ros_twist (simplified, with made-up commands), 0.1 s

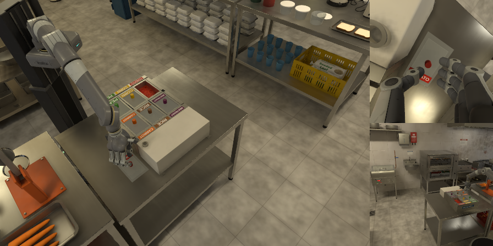R 648 -478 885, 9 -10 -99, -8 -99 9, 33, tips 0 -29 176, 30 27 178, 0 27 178, -30 26 178. Base. Camera 1140 -1083 1929, -18 63 -75, 97 22 -5

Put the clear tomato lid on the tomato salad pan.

twist: {linear: {x: 0.008, y: -0.003, z: -0.013}, angular: {x: 0.00, y: 0.00, z: 0.00}}
gripper: {position: 0.033}
thumb: {thumb_x: 0.000, thumb_y: 0.000, thumb_z: 0.000}
index: {index_x: 0.000, index_y: 0.000, index_z: 0.000}
middle: {middle_x: 0.000, middle_y: 0.000, middle_z: 0.000}
ring: {ring_x: 0.000, ring_y: 0.000, ring_z: 0.000}
cmd_vel: {linear: {x: 0.000, y: 0.000}, angular: {z: 0.00}}
